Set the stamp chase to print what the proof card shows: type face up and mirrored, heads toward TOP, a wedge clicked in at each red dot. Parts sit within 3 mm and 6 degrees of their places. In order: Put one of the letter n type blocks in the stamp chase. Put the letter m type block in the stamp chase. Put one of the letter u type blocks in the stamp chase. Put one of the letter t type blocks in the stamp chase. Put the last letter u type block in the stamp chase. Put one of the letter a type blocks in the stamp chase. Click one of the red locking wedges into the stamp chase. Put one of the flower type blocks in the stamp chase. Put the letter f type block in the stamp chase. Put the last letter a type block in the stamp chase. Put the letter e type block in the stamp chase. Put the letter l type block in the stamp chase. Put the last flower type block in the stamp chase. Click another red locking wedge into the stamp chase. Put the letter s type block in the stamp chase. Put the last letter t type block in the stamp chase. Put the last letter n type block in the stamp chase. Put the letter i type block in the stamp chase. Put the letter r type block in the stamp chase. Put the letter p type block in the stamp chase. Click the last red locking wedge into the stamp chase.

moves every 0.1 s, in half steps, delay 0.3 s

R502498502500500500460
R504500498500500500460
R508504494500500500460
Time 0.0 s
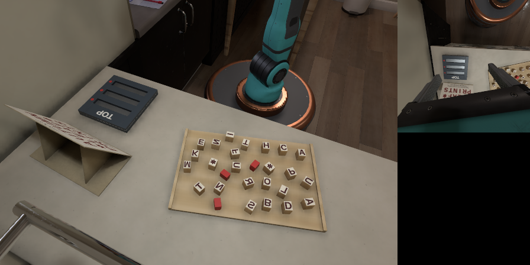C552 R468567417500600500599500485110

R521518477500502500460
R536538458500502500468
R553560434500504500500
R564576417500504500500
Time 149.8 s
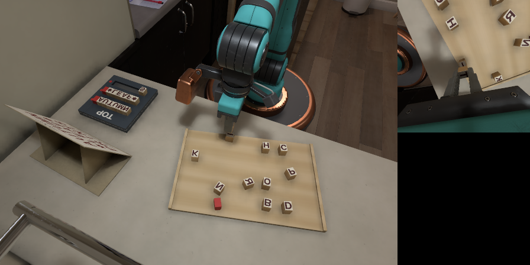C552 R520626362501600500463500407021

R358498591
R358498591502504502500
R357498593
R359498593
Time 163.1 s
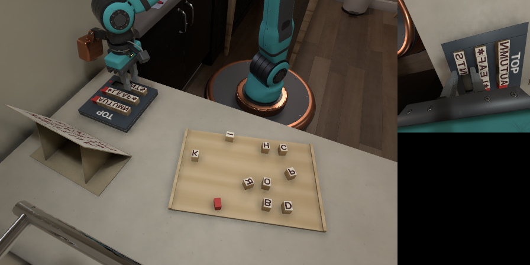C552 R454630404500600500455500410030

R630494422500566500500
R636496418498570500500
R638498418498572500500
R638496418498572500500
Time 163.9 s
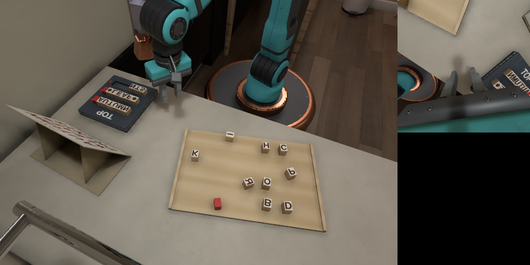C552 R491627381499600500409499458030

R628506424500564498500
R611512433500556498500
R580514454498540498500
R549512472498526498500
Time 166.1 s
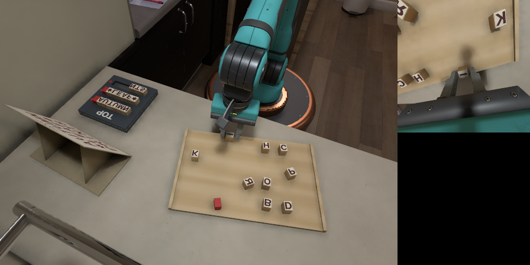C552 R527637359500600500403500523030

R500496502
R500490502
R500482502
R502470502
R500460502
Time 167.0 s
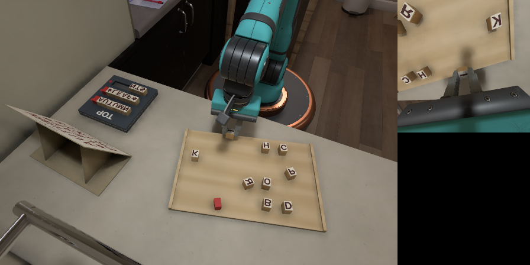C552 R527632359500600500403500523021

R397484565500448500500
R376490576500440502500
R366496584500434502500
R362498586500432502500
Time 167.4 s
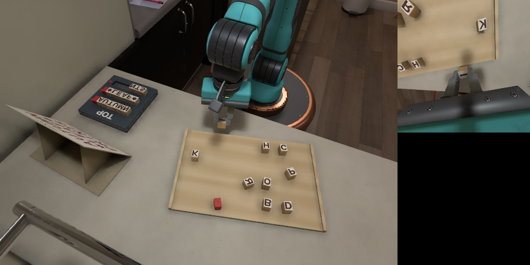C552 R516626365501600500400501505021

R360498587500430502500
R360498587500430502500
R360498587500432504500
R362498588502432504500
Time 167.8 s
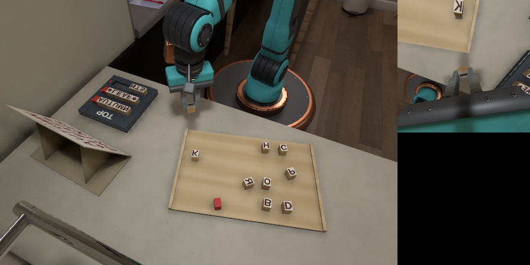C552 R494626379501600499406501466021

R362498588502432504500
R364500586502432502500
R374504580500436502500
R391510569500444502500
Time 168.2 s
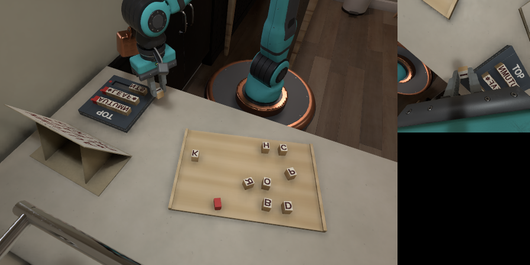C552 R470626393501600500427500431021

R422510550500460502500
R452510532502476502500
R477506517
hold
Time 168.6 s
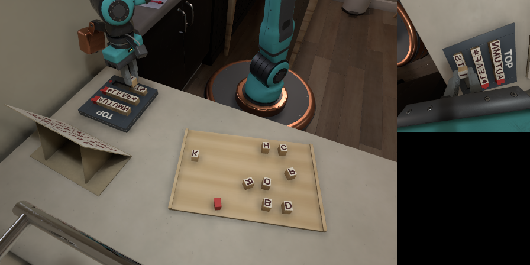C552 R450628406501600500456500410021

hold
hold
hold
hold
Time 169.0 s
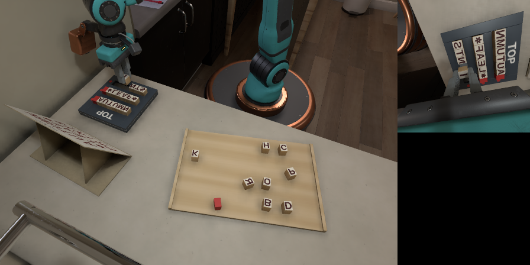C552 R448628407500600500458501409021

hold
R502504500
R502510500
R502520500
R502524502
R502524502
R504522502
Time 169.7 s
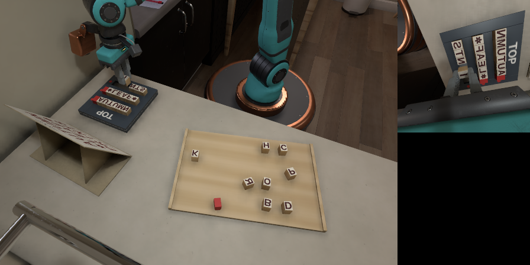C552 R448631407500600500458501409021

R504516500
R506514500
R506508498
R508502498
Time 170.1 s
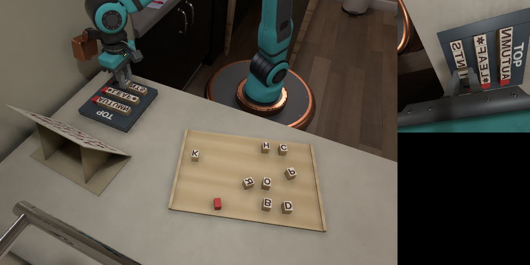C552 R448635407500600501458501409021

hold
hold
hold
hold
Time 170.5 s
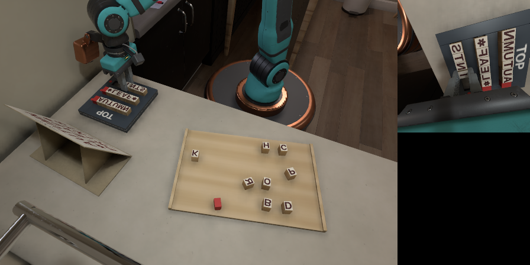C552 R449636407500600501458501409021

R502498502498498500515
R502498502498498500509
hold
hold
R502492500
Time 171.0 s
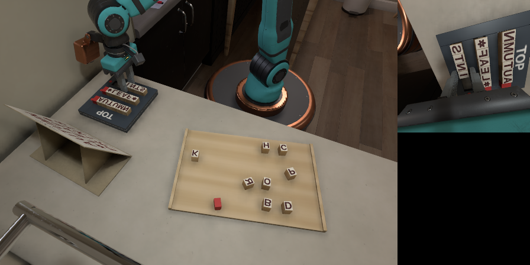C552 R449636407500600500459500409030

R502484502
R504472500
R506462498500502500500
R519456485500506500500
R540458464500510500500
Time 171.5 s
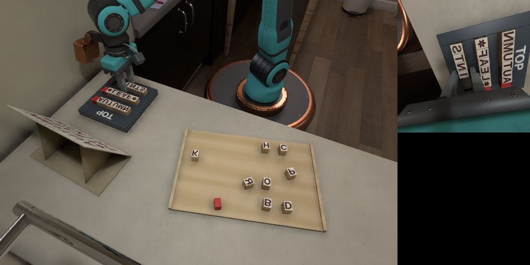C552 R449635407500600500459500409030

R567466437500516500500
R592480414500524500500
R611490397500528500500
R619496390500530500500
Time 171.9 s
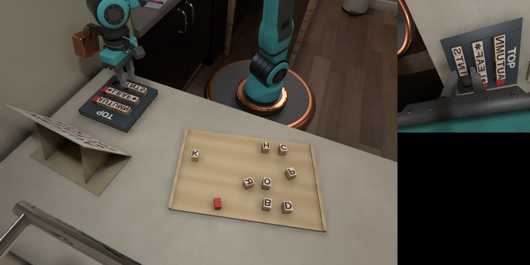C552 R453628403500600500455500411030

R622496386500532500500
R624498384500532500500
R624498384498532500500
R626498384498532498500
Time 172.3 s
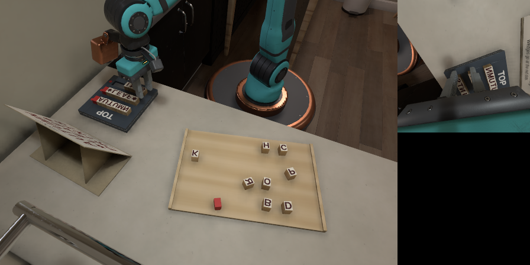C552 R470627386500600500442500419030

R624498384498532498500
R624498384498532498500
R624498384498532498500
R624498384498532498500
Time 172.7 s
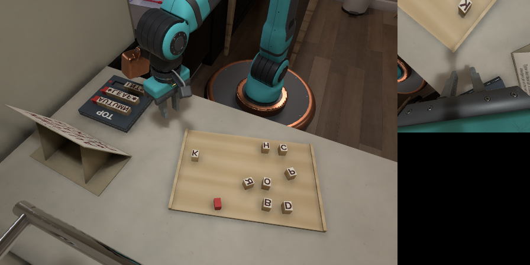C552 R491627366499600500427500431030

R624498384498530498500
R624498384500530498500
R619502390500530498500
R609508399498528500500
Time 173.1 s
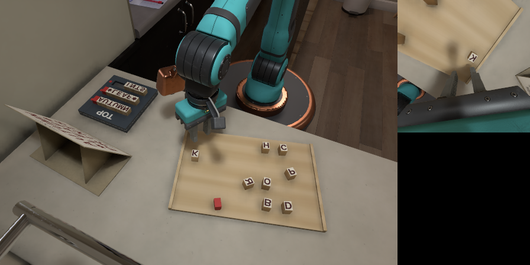C552 R511627346500600500416500446030

R586514420498522500500
R557514447498514498500
R531512471
hold
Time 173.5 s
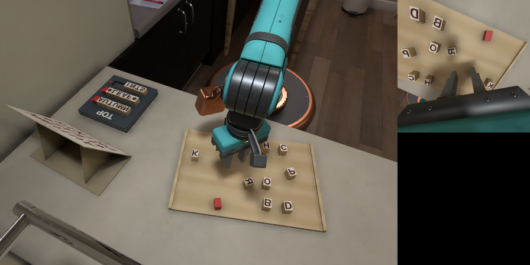C552 R530628328499600501408500462030

hold
hold
hold
hold
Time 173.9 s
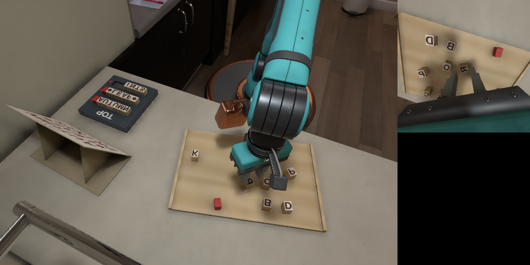C552 R536630322500600500406500466030

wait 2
R500506502
R500518502
R500528502
R500532500
R500528500
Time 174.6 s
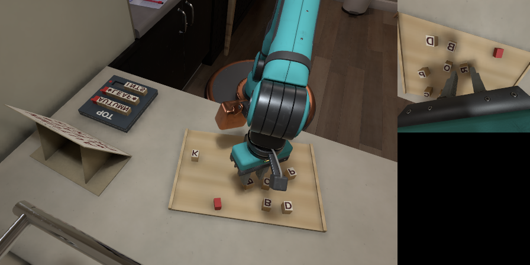C552 R536630322500600500406500466030

R502522502
R502512502
R502506502500500502470
hold
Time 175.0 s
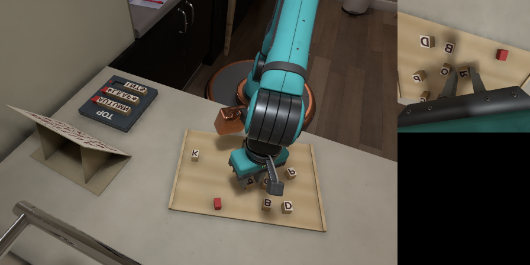C552 R536636322501600500406501466030

hold
hold
R500498502
R500492502
